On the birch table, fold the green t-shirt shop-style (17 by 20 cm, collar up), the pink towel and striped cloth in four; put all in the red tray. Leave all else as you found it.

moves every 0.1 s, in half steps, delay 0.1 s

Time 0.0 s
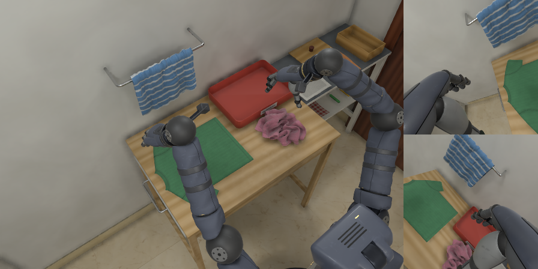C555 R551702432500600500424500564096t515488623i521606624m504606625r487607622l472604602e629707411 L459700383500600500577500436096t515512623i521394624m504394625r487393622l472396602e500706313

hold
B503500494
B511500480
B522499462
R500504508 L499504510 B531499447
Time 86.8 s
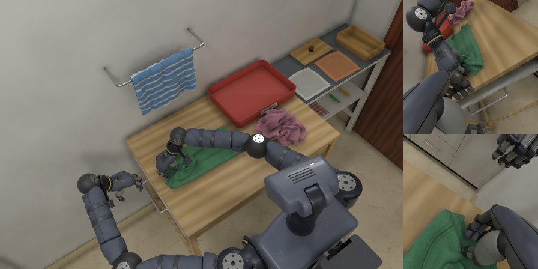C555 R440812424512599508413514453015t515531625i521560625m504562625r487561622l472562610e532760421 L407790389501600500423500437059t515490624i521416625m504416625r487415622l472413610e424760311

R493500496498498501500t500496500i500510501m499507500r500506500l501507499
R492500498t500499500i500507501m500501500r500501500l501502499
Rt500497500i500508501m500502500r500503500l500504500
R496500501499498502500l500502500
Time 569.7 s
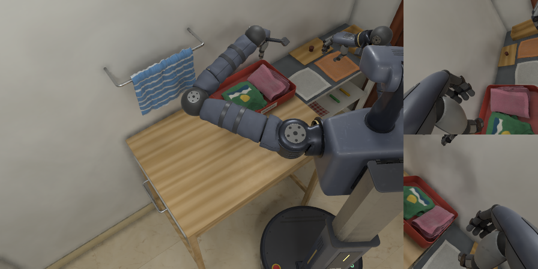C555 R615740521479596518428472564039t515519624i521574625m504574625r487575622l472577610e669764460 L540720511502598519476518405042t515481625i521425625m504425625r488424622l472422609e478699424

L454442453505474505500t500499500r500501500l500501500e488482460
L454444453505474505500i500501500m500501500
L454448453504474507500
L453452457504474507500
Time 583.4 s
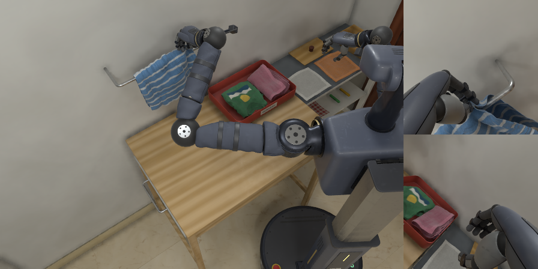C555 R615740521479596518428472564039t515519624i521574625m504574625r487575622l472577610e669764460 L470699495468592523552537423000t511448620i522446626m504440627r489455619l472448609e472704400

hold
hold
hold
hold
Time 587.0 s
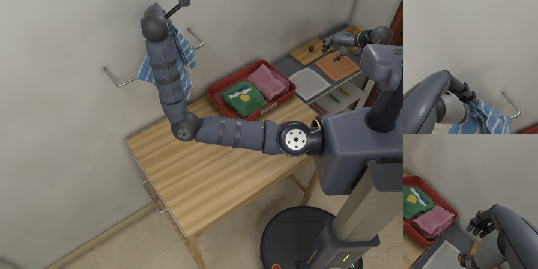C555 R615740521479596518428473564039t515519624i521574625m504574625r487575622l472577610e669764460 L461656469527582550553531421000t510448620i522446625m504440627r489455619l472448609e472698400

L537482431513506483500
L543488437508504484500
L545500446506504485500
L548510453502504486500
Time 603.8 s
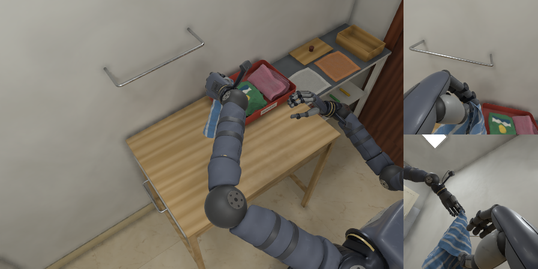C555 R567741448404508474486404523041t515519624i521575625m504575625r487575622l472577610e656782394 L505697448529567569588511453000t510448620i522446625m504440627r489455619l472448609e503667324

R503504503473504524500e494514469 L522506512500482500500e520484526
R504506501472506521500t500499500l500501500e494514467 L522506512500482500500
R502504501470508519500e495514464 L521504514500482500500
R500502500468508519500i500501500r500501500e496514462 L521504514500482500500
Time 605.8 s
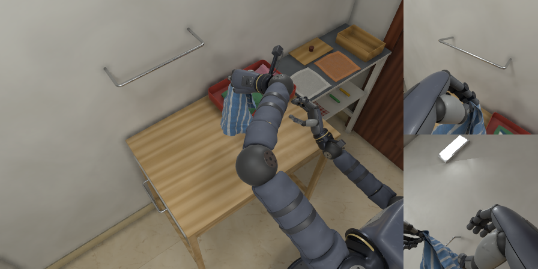C555 R568741450407467516531452582046t515517624i521577625m504578625r487578622l472580610e660790371 L518701457499566575599511492000t510448620i522446625m504440627r489455619l472448609e520661344

Re525496529
Re527494532
Re528492536
Re531490539
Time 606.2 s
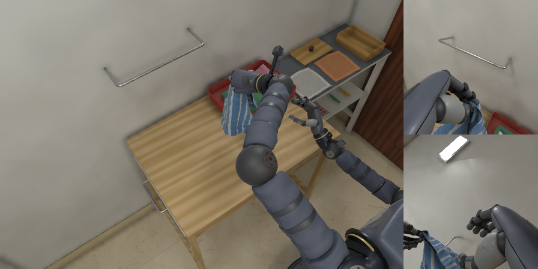C555 R568741450407467516531452582046t515517624i521577625m504578625r487578622l472580610e666789377 L518701457499566575599511492000t510448620i522446625m504440627r489455619l472448609e520661344

Re532486544
Re532482550
Re533478556
Rt500499500i500501500r500501500l500501500e532474558
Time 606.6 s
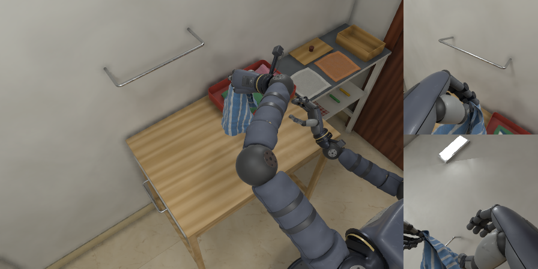C555 R568741450407467516531451582046t515517624i521577625m504578625r487578622l472580610e673785387 L518701457499566575599511492000t510448620i522446625m504440627r489455619l472448609e520661344

R500498500490504499500e512492518 L503500503500496500500
R499498498476510498500m500501500 L509502506500492500500
R500498494468514496500e457532420 L513504507500490500500
R502496494468514496500t501499500i500501500r500501500l500501500e460524434 L511502505501490498500
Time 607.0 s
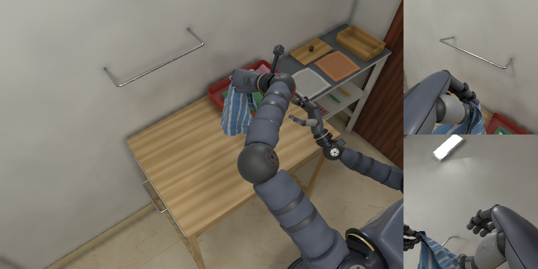C555 R568741450407470524534461585047t514516624i521578625m504578625r487579622l472581610e670787382 L519702458496567574599511496000t510448620i522446625m504440627r489455619l472448609e523661346

R501496496469514494500e474510466 L511502507500490500500e509512519
R501498498469514492500t500499500m500501500e486500498 L510502509500490500500e505516520
R498498499470512490500e492494523 L510502509500490500500e506516518
R498500499470512488500t500498500i500501500m500501500r500501500l500501499e493490535 L509502506500492500500e506514516
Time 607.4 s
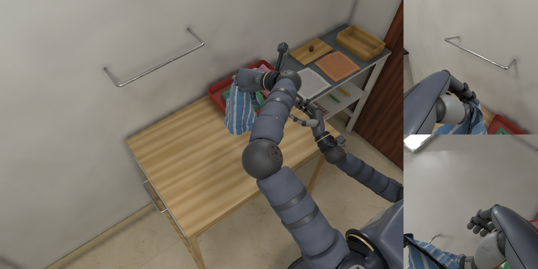C555 R568740450410481539542479588049t515515624i521579625m504579625r487579622l472581610e666788380 L521702460491567574599510503000t510448620i522446625m504440627r489455619l472448609e524664350

R499502496471512486500i500502500m500502500r500502500l500502499e490488537 L507502506500494500500e504514516
R500508492473510487500m500501500e489488532 L507502504500494500500e504514516
R503520488474510487500t500495500i500505500m500505500r500505500l500505500e490494516 L507502504500492500500e506514516
R505530487475510485500m500504500e492498508 L509502506500494500500e507514514
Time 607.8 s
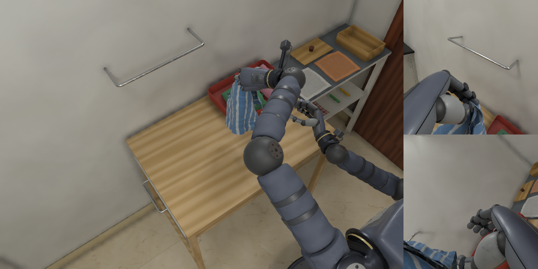C555 R568742449412499548548494588052t515513624i521580625m504581625r487581622l472583609e664786386 L522702461487567573599510508000t510448620i522446625m504440627r489455619l472448609e525667354

R507526489482506489500e495498505 L505500503500496500500e504510509
L502500501
hold
hold
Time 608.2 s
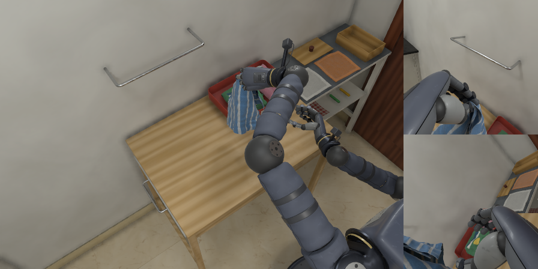C555 R569747447414509551551500586060t515509624i521584625m504584625r487585622l472587609e664786387 L523703461485567573599510511000t510448620i522446625m504440627r489455619l472448609e526668355

hold
hold
hold
R500498500
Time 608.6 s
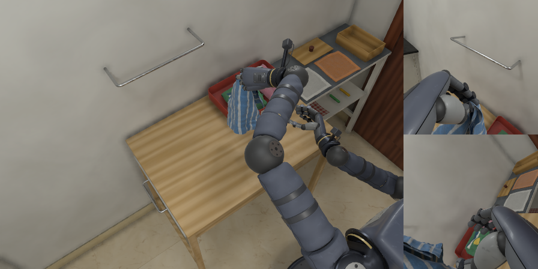C555 R569747447414509551551500586060t515509624i521584625m504584625r487585622l472587609e664786387 L523703461485567573599510511000t510448620i522446625m504440627r489455619l472448609e526668355

hold
hold
hold
hold
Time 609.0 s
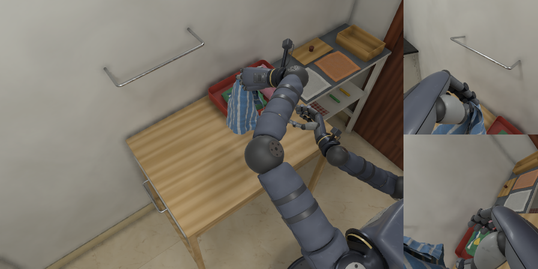C555 R569747447414509551551500586060t515509624i521584625m504584625r487585622l472587609e663786387 L523703461485567573599510511000t510448620i522446625m504440627r489455619l472448609e526668355

hold
hold
hold
hold
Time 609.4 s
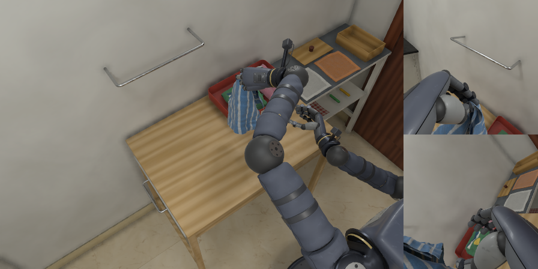C555 R569747447414509551551500586060t515509624i521584625m504584625r487585622l472587609e663786387 L523703461485567573599510511000t510448620i522446625m504440627r489455619l472448609e526668355

hold
hold
hold
hold
hold
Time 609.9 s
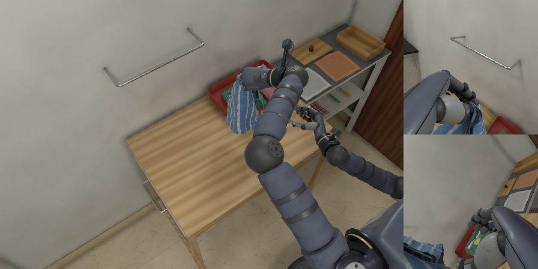C555 R569747447414509551551500586060t515509624i521584625m504584625r487585622l472587609e663786387 L523703461485567573599510511000t510448620i522446625m504440627r489455619l472448609e526668355

hold
hold
hold
hold
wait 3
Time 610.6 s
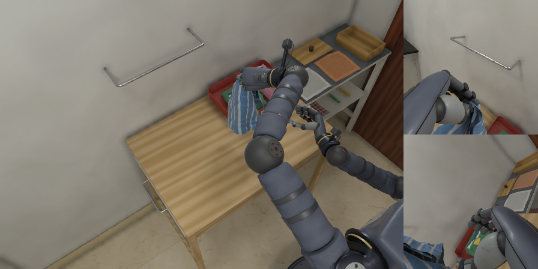C555 R569747447414509551551500586060t515509624i521584625m504584625r487585622l472587609e663786387 L523703461485567573599510511000t510448620i522446625m504440627r489455619l472448609e526668355

hold
Rt500501500i500499500m500499500r500499500l500499500
R496498501500502500500e496496509
R491496502t500502500r500498500l500498500e491492518
R487494501500502500500t500506500i500497500m500499500e488490522
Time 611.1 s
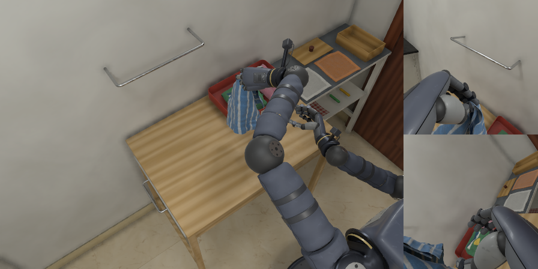C555 R569746448415509552552500586058t515510624i521584625m504584625r487584622l472586609e663785389 L523703461485567573599510511000t510448620i522446625m504440627r489455619l472448609e526668355

R484494500499502498500t500503500i500497500m500497500r500497500l500497500e484490521
R479490501499502498500t501511500i500494500e478488521
R477490502499502498500t500502500i500497500m500497500r500497500l500496500e472488520
R475490502499504498500t500507500i500496500r500497500e467490514
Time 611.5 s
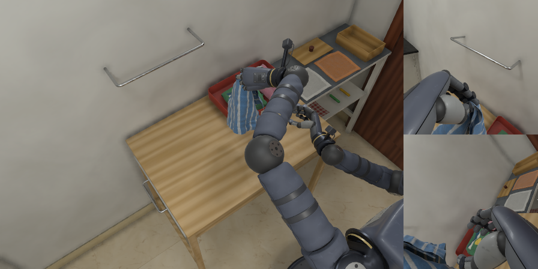C555 R565745448416510553553500585046t516518624i521578625m504581625r487581622l472582609e658783393 L523703461485567573599510511000t510448620i522446625m504440627r489455619l472448609e526668355

R471490501499504498500t501516497i500491499m500494499r500495500l500496500
R470486503498504499500t500501500i500499500m500499500
R470488503499504498500t500510498i500493499m500495499r500495500l500496500
R473488501499504498500t499493501i500501500m500497500r500497500
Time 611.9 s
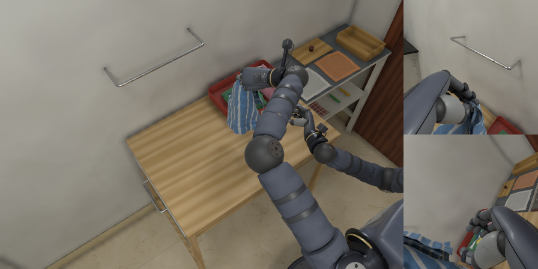C555 R558742449418512555556500583035t516525623i521574625m504577625r487576622l472578609e650781394 L523703461485567573599510511000t510448620i522446625m504440627r489455619l472448609e526668355

R477490500499504498500t499496501i500498500r500497500l500497500
R481490501t500497501m500501501l500498500
R483492502500502500500t501508499i500496500m500499500r500498500l500498500
R485494502500502500500t500502500i500500501m500499500
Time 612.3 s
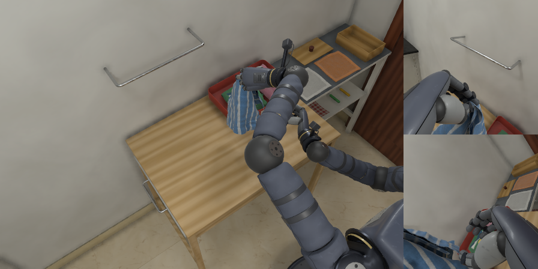C555 R554741449419513557558500582034t515525624i521571625m504575625r487573622l472575609e644779394 L523703461485567573599510511000t510448620i522446625m504440627r489455619l472448609e526668355

R487496501500502500500t501510498i500495499m500495499l500499500
R494498500t499495501i500501500m500497500
hold
hold
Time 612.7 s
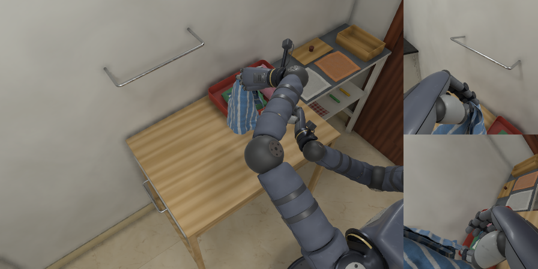C555 R552740450420513558558500581030t515526624i521570625m504571625r487572622l472574609e642779394 L523703461485567573599510511000t510448620i522446625m504440627r489455619l472448609e526668355

hold
hold
hold
R501500498
R501502498
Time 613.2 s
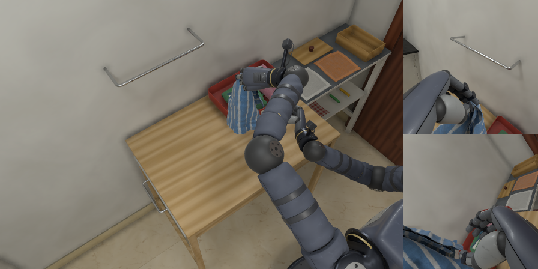C555 R552740450419513558558500581033t514523624i521571625m504571625r487572622l472574609e642779394 L523703461485567573599510511000t510448620i522446625m504440627r489455619l472448609e526668355

hold
hold
hold
R498502501t501501500i500501500r500499500l500499500
R495504503500498500500i500498500m500498500r500498500l500498500
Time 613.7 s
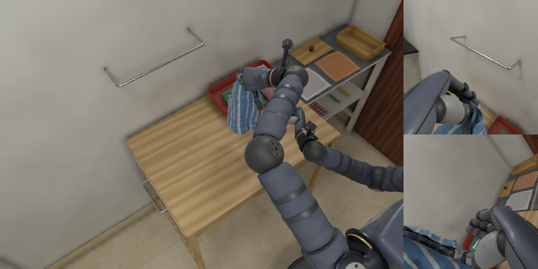C555 R552740449419513558558500581033t514523624i521571625m504571625r487572622l472574609e642779394 L523703461485567573599510511000t510448620i522446625m504440627r489455619l472448609e526668355

R492504506501496502500t501507499r500498500l500498500
R492506508501496502500t500503500m500497500r500497500l500497500
R492506508501496502500t500507499i500498500
R492506508501496502500t501515496i499492498m500496499r500497500l500497500
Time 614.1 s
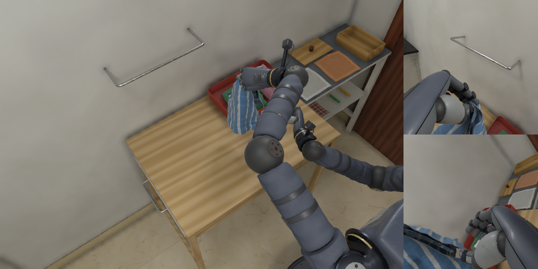C555 R551741451418512556556500583027t515527624i521569625m504569625r487569622l472571609e643779395 L523703461485567573599510511000t510448620i522446625m504440627r489455619l472448609e526668355

R489506510503494503500t500501500i500499500m500499500
R487508511t501508498i500495499m500497499r500498500l500498500
R486506513501496502500t499492502i500501501m500499500
R484502514t500501500r500498500l500498500
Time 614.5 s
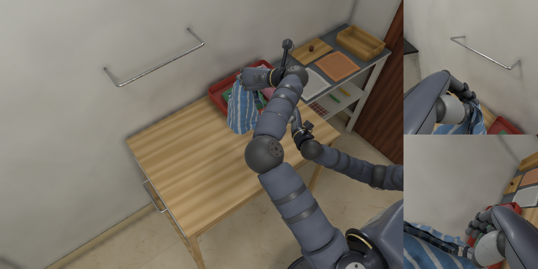C555 R548743453416510553554500584015t516535622i521564624m504566624r487567622l472569609e643778396 L523703461485567573599510511000t510448620i522446625m504440627r489455619l472448609e526668355

R481502516t500508498i500496499m500498500r500499500
R480500513t500499501i500501501m500501501r500499500
R478500513t500502500i500498500m500499500
R478498513t499491502i500502501m500500501
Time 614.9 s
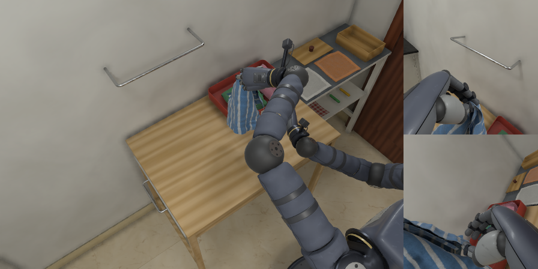C555 R543743456415509553553500585014t515535623i521564625m504565625r487565622l472567609e640777397 L523703461485567573599510511000t510448620i522446625m504440627r489455619l472448609e526668355

R479498511
R481500509
R481498509
R483498510
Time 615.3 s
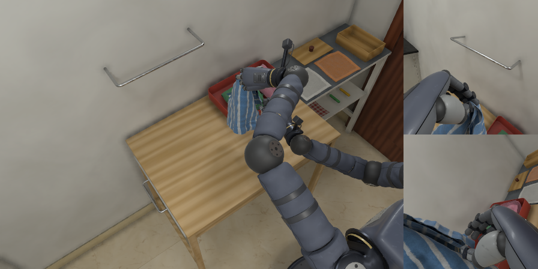C555 R539743459415509553553500585020t515530624i521564625m504565626r487565622l472567609e636774398 L523703461485567573599510511000t510448620i522446625m504440627r489455619l472448609e526668355

R486496507
R486496505e491490510
R486496505
R490498506
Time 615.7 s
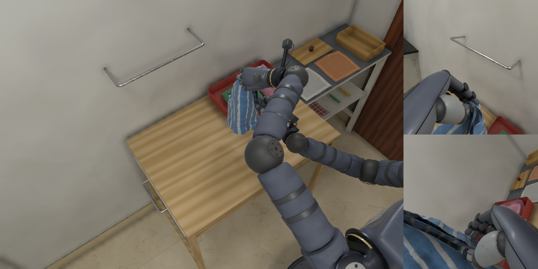C555 R536742460415509553553500585020t515529624i521564625m504565626r487565622l472567609e634772400 L523703461485567573599510511000t510448620i522446625m504440627r489455619l472448609e526668355

R491496504
R493496502
hold
hold
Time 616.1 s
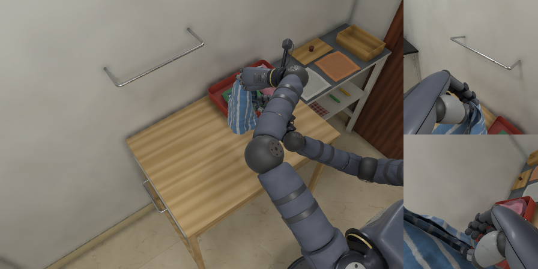C555 R534742461415509553553500585020t515529624i521564625m504565626r487565622l472567609e632772400 L523703461485567573599510511000t510448620i522446625m504440627r489455619l472448609e526668355

R500500500
hold
hold
hold
hold
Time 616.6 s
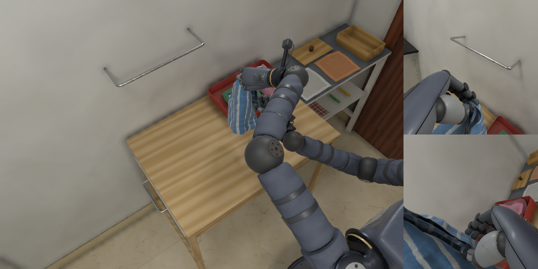C555 R534742461415509553553500585020t515529624i521564625m504565626r487565622l472567609e632772400 L523703461485567573599510511000t510448620i522446625m504440627r489455619l472448609e526668355

R498498499
R496498499
R494498500
R492498500e499490512
R491498502e499486518
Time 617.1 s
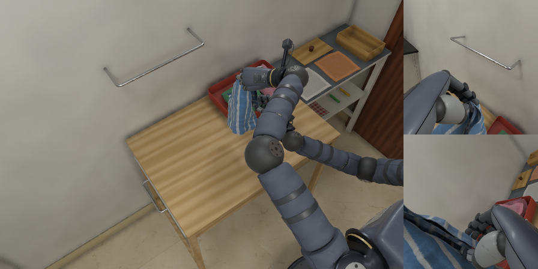C555 R533741461415509553553500585020t515529624i521564625m504565626r487565622l472567609e631770401 L523703461485567573599510511000t510448620i522446625m504440627r489455619l472448609e526668355

R491498504e499486518
R492498506e495490511
R490498508e492492506
R490498508
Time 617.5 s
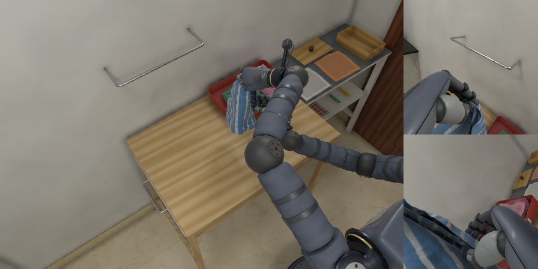C555 R531741462415509553553500585020t515529624i521564625m504565626r487565622l472567609e630768403 L523703461485567573599510511000t510448620i522446625m504440627r489455619l472448609e526668355

R490498508
R492498508
R492498508t500501500m500499500r500497500l500497500
R494496509i500499500r500499500l500499500e497490510
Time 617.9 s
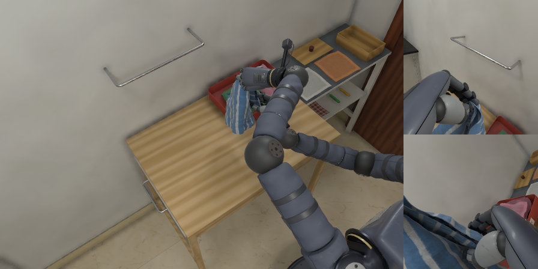C555 R529741464415509553553500585020t515529624i521564625m504565626r487565622l472567609e629767404 L523703461485567573599510511000t510448620i522446625m504440627r489455619l472448609e526668355

R494498507e500488515
R497500505r500501500e502488515
R497498505e502488515
Rt500499500e504492509
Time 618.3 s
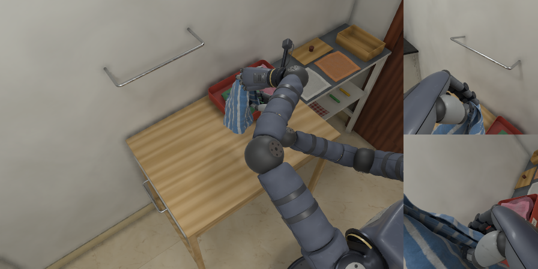C555 R528741465415509553553500585018t515530624i521564625m504564626r487564622l472566609e629764407 L523703461485567573599510511000t510448620i522446625m504440627r489455619l472448609e526668355

hold
hold
hold
hold
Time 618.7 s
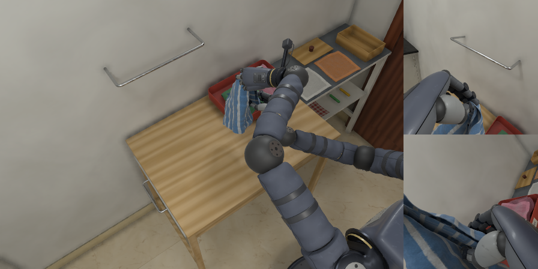C555 R528741466415509553553500585019t515529624i521564625m504564626r487564622l472566609e629764407 L523703461485567573599510511000t510448620i522446625m504440627r489455619l472448609e526668355

hold
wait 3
R502500499500502500500i500501500m500501500r500501500l500501500
R502502499500506500500t500499500
R501502498500510500500l500501500e490496497
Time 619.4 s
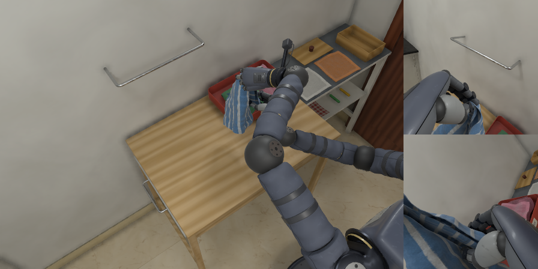C555 R528741466416509554554500584020t515529624i521564625m504564626r487565622l472567609e628764407 L523703461485567573599510511000t510448620i522446625m504440627r489455619l472448609e526668355

R501502498500512500500i500501500m500501500r500501500l500501500e489490503
R502502499500514500500
R503502497500516500500e484486500
R502502494500516500500
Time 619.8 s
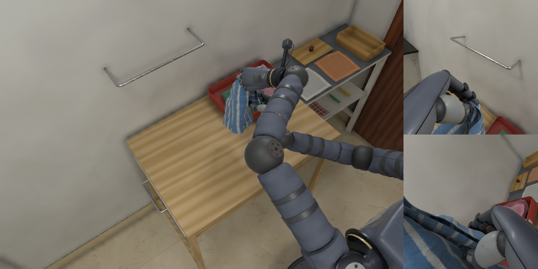C555 R529741466422509562562500578022t514529624i521565625m504565626r487566622l472568609e625761407 L523703461485567573599510511000t510448620i522446625m504440627r489455619l472448609e526668355

R502502494500516500500t501501500m500499500r500497500l500497500e482484499
R502504494500514500500t501500500r500499500l500499500
R501500496500512500500r500498500l500498500e485484502
R501500496500510500500t500501500i500499500r500501500l500501500
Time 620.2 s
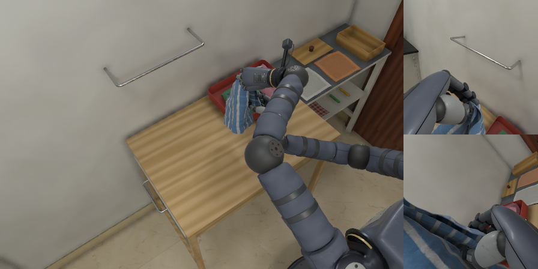C555 R529742465428509569570500572021t515529624i521565625m504565626r487564622l472566609e621758407 L523703461485567573599510511000t510448620i522446625m504440627r489455619l472448609e526668355

R502500499500508500500t500503500i500496500m500497500r500498500l500498500e492486506
Rt501509498i500495499m500497499r500495500l500495500e497488510
R502500501t500502500i500497500m500498500r500498500l500498500
Rt501510497i500495498m500496498r500495500l500495500e502496507
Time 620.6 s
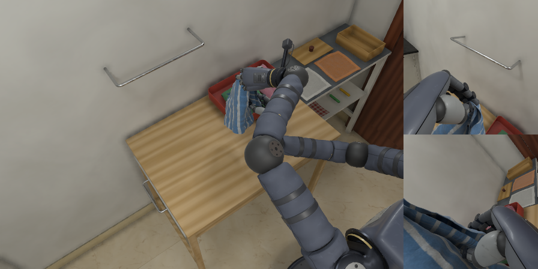C555 R530742465432509573573500568013t516534623i521561625m504562625r487561622l472563609e620756408 L523703461485567573599510511000t510448620i522446625m504440627r489455619l472448609e526668355

Rt501516494i500491497m500494498r500496500
Rt502519493i500490497m500494498l500496500
Rt501516493i499491497m501495498r500498500
R502498499t504525486i499484493m501493497r500498500l500498500
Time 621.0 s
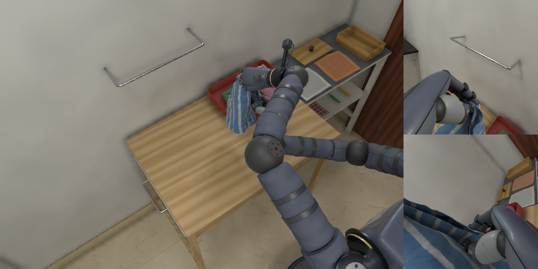C555 R530742465432509573573500569000t516544620i521557624m504557623r487557622l472559609e621756409 L523703461485567573599510511000t510448620i522446625m504440627r489455619l472448609e526668355

Rt504528484i499481492m501492497r500498500l500498500e502492509
Rt505528484m500492497r500498500
Rt504527484i497480492m500491497r500498500l500498500
Rt504526484m500489496r500497500l500497500
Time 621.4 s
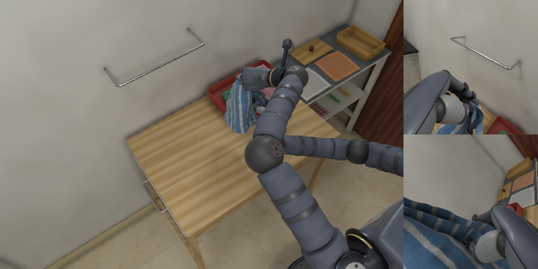C555 R530742465432509573573500569000t516549619i527555624m504556624r487555622l472557609e621755410 L523703461485567573599510511000t510448620i522446625m504440627r489455619l472448609e526668355

Rt505526484i495480491r500497500l500497500
Ri501477489m502488495r500497500
Rm502486494l500498500
Rt508526484i500476489
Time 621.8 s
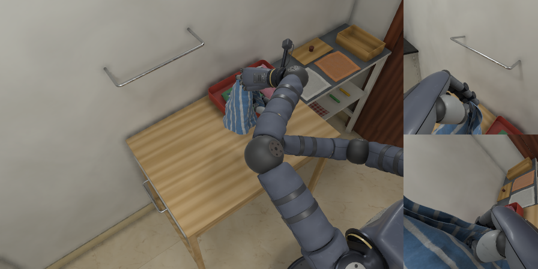C555 R530742465432509573573500569000t513550619i522557625m504558626r487551622l472553609e621755410 L523703461485567573599510511000t510448620i522446625m504440627r489455619l472448609e526668355

Rm501485493
Rt507527483r500499500
Ri497476489l500499500
hold
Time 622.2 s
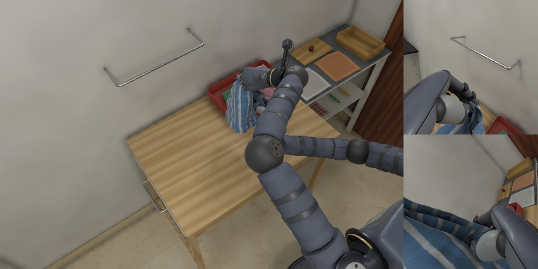C555 R530742465432509573573500569000t514550619i522556625m505557626r487550622l472552609e621755410 L523703461485567573599510511000t510448620i522446625m504440627r489455619l472448609e526668355

hold
Rm499486493r500499500
hold
hold
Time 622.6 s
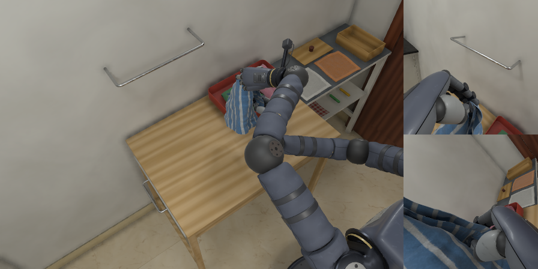C555 R530742465432509572573500569000t513550619i521556626m503556626r487550622l472552609e621755410 L523703461485567573599510511000t510448620i522446625m504440627r489455619l472448609e526668355

Rt507528482i498475488m502486493l500499500
hold
Rr500499500
hold
